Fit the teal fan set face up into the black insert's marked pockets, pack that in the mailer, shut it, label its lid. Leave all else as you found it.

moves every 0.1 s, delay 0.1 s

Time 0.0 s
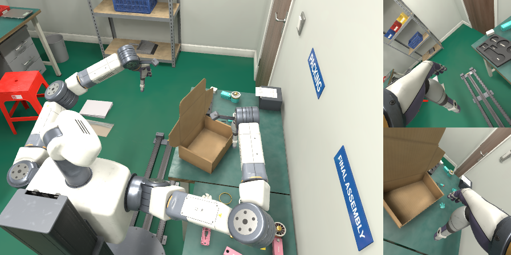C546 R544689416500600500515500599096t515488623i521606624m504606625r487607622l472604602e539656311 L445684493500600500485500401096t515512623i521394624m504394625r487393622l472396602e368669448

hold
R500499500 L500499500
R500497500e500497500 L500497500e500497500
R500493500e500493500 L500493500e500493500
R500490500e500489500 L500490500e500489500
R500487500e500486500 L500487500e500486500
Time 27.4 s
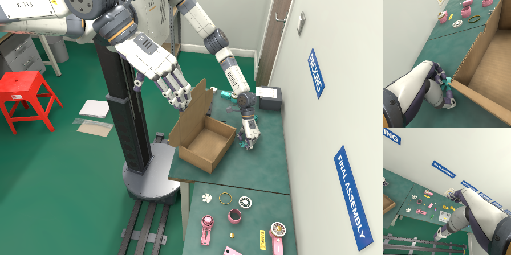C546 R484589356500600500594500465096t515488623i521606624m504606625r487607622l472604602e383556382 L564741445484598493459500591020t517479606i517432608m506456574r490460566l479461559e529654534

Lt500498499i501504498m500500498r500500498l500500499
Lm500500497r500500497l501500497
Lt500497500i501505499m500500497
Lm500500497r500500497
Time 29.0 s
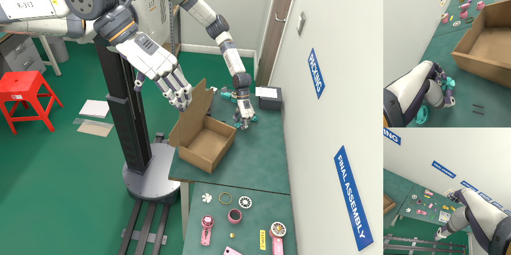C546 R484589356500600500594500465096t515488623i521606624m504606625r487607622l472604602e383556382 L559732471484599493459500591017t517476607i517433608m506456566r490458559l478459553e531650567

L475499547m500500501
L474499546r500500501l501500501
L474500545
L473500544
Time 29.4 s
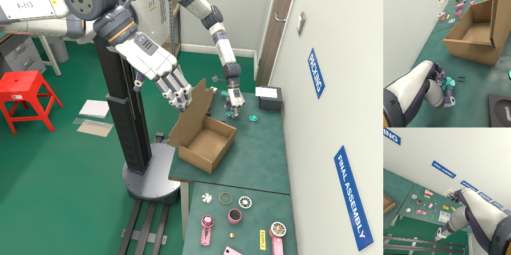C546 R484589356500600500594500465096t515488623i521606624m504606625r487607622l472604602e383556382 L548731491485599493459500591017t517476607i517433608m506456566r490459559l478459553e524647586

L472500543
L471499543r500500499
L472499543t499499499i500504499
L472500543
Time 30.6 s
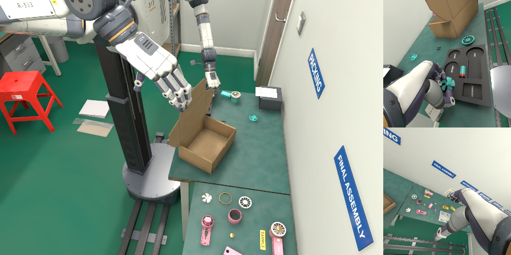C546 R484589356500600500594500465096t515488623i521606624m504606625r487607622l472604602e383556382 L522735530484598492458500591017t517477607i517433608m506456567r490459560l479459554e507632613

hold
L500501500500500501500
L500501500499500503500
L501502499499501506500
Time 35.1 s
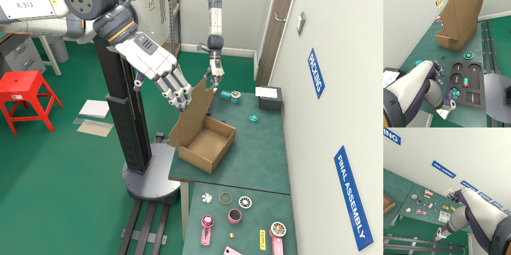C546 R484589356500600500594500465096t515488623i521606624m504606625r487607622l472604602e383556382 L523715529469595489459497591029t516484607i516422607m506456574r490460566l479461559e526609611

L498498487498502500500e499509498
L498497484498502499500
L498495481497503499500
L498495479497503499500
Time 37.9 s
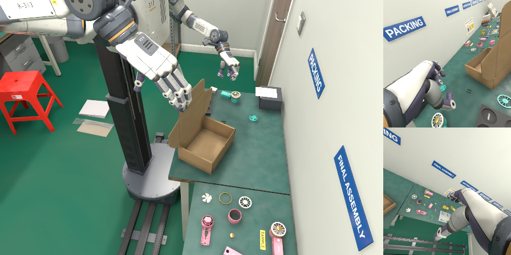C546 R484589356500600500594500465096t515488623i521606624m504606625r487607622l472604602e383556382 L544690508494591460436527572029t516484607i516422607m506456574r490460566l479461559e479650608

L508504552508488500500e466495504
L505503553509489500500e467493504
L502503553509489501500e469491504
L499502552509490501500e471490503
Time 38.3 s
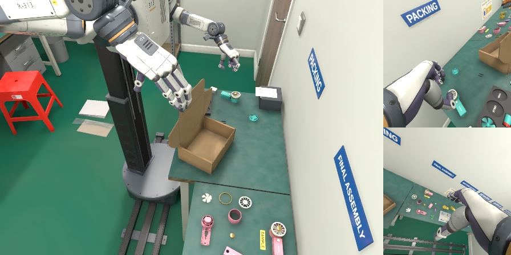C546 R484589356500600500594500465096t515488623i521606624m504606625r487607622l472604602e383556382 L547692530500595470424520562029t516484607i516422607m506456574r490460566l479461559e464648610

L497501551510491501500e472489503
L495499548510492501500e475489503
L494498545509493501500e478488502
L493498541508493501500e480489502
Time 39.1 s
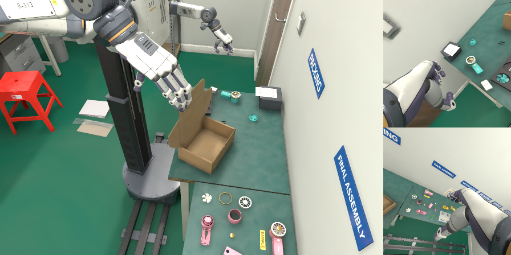C546 R484589356500600500594500465096t515488623i521606624m504606625r487607622l472604602e383556382 L543691569501600494412504547029t516484607i516422607m506456574r490460566l479461559e445638611

L496497516504498501500
L497498511503498501500
hold
L499500501
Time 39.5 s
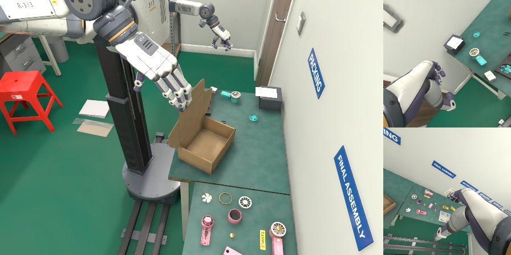C546 R484589356500600500594500465096t515488623i521606624m504606625r487607622l472604602e383556382 L541690576500600500410500543029t516484607i516422607m506456574r490460566l479461559e442636612

hold
L500500500
hold
L499502497t499505505i499495506
L495505488500499500500
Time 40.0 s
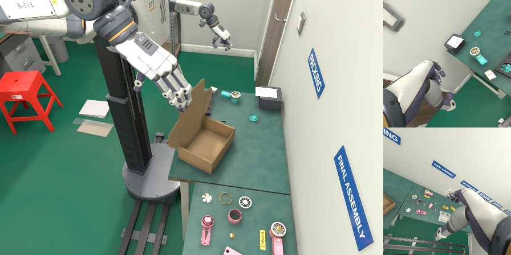C546 R484589356500600500594500465096t515488623i521606624m504606625r487607622l472604602e383556382 L541690577500600500410500543030t516484607i516422608m506456574r490460566l479461559e441636612

L491510477500497500500
L486514466500496500500t500501502
L483518457500495500500
L482519454500495500500
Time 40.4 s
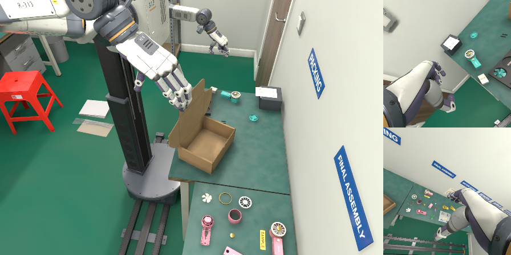C546 R484589356500600500594500465096t515488623i521606624m504606625r487607622l472604602e383556382 L536695566500600500408500539037t515489612i515417613m506456574r490460566l479461559e438641606

L482519455500495500500
L482519455500495500500
L482519455500495500500e482517459
L482518455500495500500e489509473
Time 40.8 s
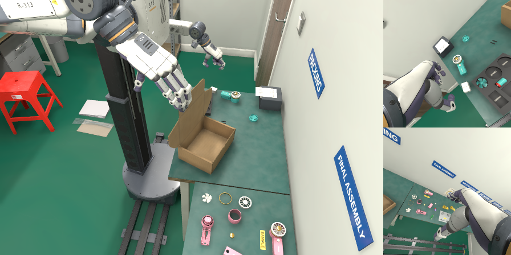C546 R484589356500600500594500465096t515488623i521606624m504606625r487607622l472604602e383556382 L529703547500600500405500532036t515488613i515417613m506456574r490460566l479461559e431652588

L481519455500495500500e494506483
L482519455500495500500e498507485
L482520455500495500500e500508484
L482519455500495500500e503509485
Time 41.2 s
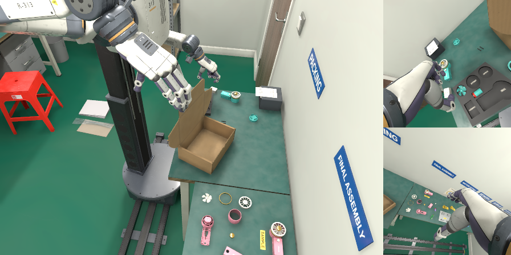C546 R484589356500600500594500465096t515488623i521606624m504606625r487607622l472604602e383556382 L521711527500600500403500525036t515488613i515417613m506456574r490460566l479461559e428656578

L482519455500495500500e505510485
L482519455500495500500e509512485
L482519455500495500500e512513485
L482519456500495500500e516514485
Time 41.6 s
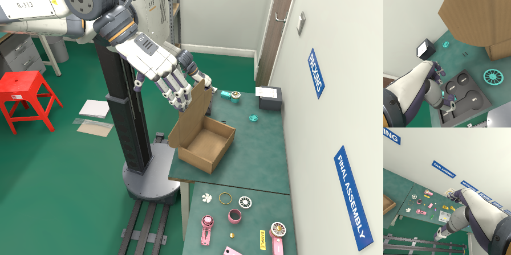C546 R484589356500600500594500465096t515488623i521606624m504606625r487607622l472604602e383556382 L514719508500600500402500518036t515488613i515417613m506456574r490460566l479461559e430660571

L482519457500495500500e520516485
L483521458499495500500e525517486
L487520465e528516489
L493517478500498500500e526511495
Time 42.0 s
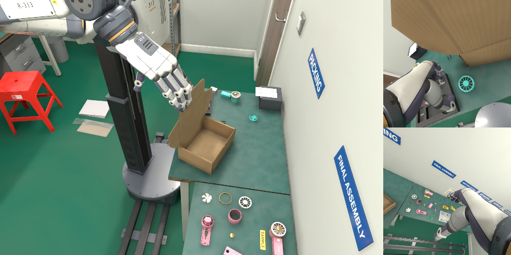C546 R484589356500600500594500465096t515488623i521606624m504606625r487607622l472604602e383556382 L507727490500600500401500511036t515488613i515417613m506456574r490460566l479461559e438667565

L497513490e520507499
L500507497
L500502500
hold
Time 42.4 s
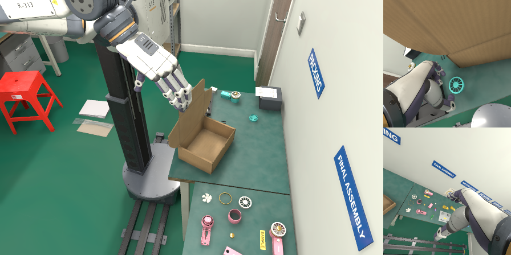C546 R484589356500600500594500465096t515488623i521606624m504606625r487607622l472604602e383556382 L506732486500600500400500509036t515488613i515417613m506456574r490460566l479461559e446670563

hold
L500505497e505502500
L499510494500501501500e511504499
L499515493e515505499
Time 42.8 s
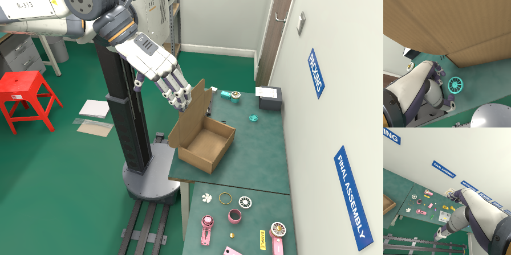C546 R484589356500600500594500465096t515488623i521606624m504606625r487607622l472604602e383556382 L506733485500600500400500510036t515488613i515417613m506456574r490460566l479461559e447671563

L500517494e512504497
L500514496
L500509498499500500500
L499504500
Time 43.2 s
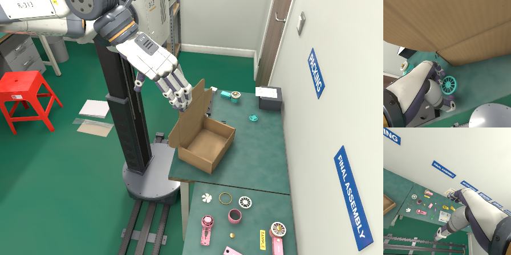C546 R484589356500600500594500465096t515488623i521606624m504606625r487607622l472604602e383556382 L505739483500600500401500510036t515488613i515417613m506456574r490460566l479461559e452672562

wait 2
Lt499501500i500501500
Lt500496494i501505494
L500502500
L500503500t501496495i501504495
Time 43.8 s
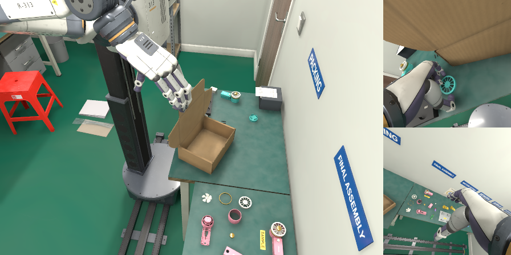C546 R484589356500600500594500465096t515488623i521606624m504606625r487607622l472604602e383556382 L505740483500600500401500510035t515487611i515419612m506456574r490460566l479461559e452672562

Lt501495498i501504499
Lt500499500i500501500
Lt500496500i500504499m500500499r500500499l500500499
Lm500500497r500500497l500500498
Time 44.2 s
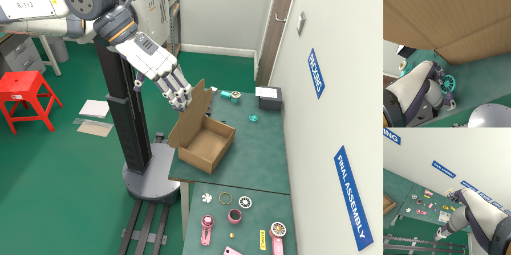C546 R484589356500600500594500465096t515488623i521606624m504606625r487607622l472604602e383556382 L505740483500600499401500510028t516483607i516423608m506456574r490460566l479461559e452672562

Lt500496499i500505499l501500497
L500501500m500500497r500500497
Lm500500498r500499498l500499498
Lm500500498r500499498
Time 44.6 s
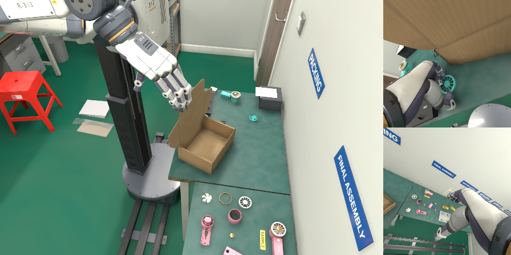C546 R484589356500600500594500465096t515488623i521606624m504606625r487607622l472604602e383556382 L505740483500600499401500510028t516483607i516423607m506456571r490460563l479461557e452672562

hold
hold
L501495500
L501489503500499500500
L505482512500496500500e509499514
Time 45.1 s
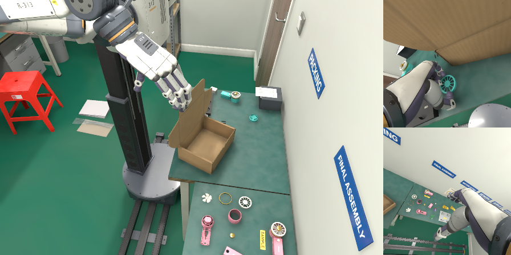C546 R484589356500600500594500465096t515488623i521606624m504606625r487607622l472604602e383556382 L505739483500600499401500510028t516482607i516423607m506456569r490459562l478460556e452672562

L509479523500493500500t500495499i501506499m500500499r500500499l501500499e512498521
L514483530500489500500e505496519
L515492533500485501500t500494498i501508498m500500498r500499498l500500498e496495512
L518496534500483500500e495496509
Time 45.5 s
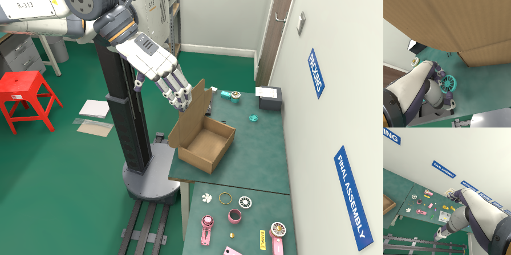C546 R484589356500600500594500465096t515488623i521606624m504606625r487607622l472604602e383556382 L509732493500600499400500498028t516482607i516423608m507456568r490459561l479460555e454671569

L518496534500482500500t500492498i501509497m500500497r499499498l500499498e494496508
L517496534501483500500e495497507
L517497534501483500500t500491498i502511497m500499498r500499498e496497506
L515502530500485500500
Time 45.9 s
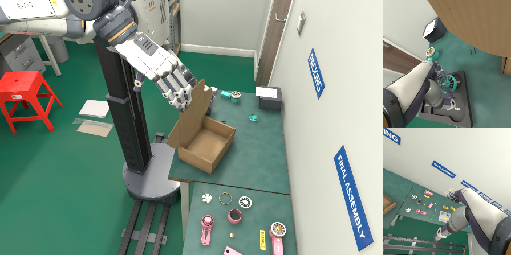C546 R484589356500600500594500465096t515488623i521606624m504606625r487607622l472604602e383556382 L517730507499600499404499473027t516482607i516423608m507456565r490458559l478459553e452669573

L513507523500488500500m500499498r500499498l500500499
L507510513500493500500
L502510504
L500506500
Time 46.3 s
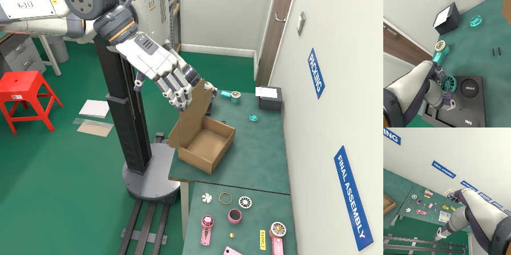C546 R484589356500600500594500465096t515488623i521606624m504606625r487607622l472604602e383556382 L521733516499600499409499459028t516482607i516423608m507455563r490457557l478459552e451669574

hold
hold
hold
L499502502501500499500
L498503504
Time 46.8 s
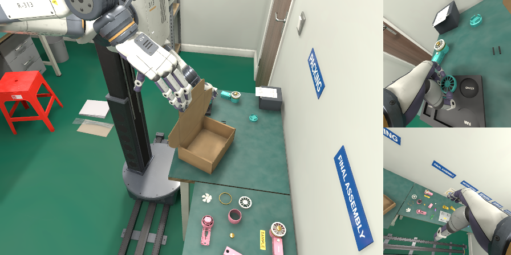C546 R484589356500600500594500465096t515488623i521606624m504606625r487607622l472604602e383556382 L521734516500600499409499459028t516482607i516423608m507455563r490457557l478459552e451669573

L498505503
L499505502
hold
hold
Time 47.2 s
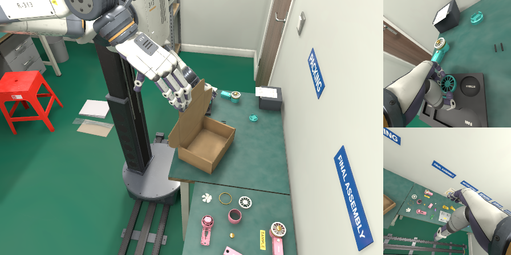C546 R484589356500600500594500465096t515488623i521606624m504606625r487607622l472604602e383556382 L520736517500600500409500459028t516482607i516423608m507455563r490457557l478459552e451669574

hold
Lt500495499i500506499
Lt500501500i500501500
Lt500502500i500498500
Lt500503502i500496502
